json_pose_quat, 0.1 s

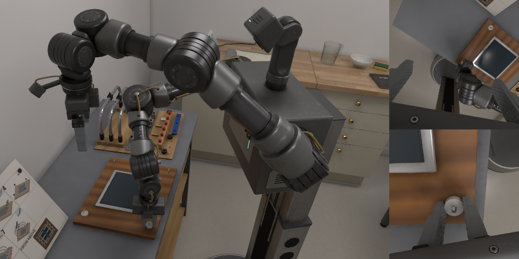R 425 2 40, 0 0 -100, -98 18 0, 25. L 594 98 538, 0 0 -100, 0 -100 0, 110. Base. Camera 502 821 1054, -21 -79 -58, -98 21 7
{"right": {"position": [0.425, 0.002, 0.040], "rotation": [0.002, 0.639, -0.769, 0.001], "gripper": 0.025}, "left": {"position": [0.594, 0.098, 0.538], "rotation": [0.000, 1.000, 0.000, 0.000], "gripper": 0.110}, "base": [0.000, 0.000, 0.000]}

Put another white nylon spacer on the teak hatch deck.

{"right": {"position": [0.425, 0.003, 0.035], "gripper": 0.000}}
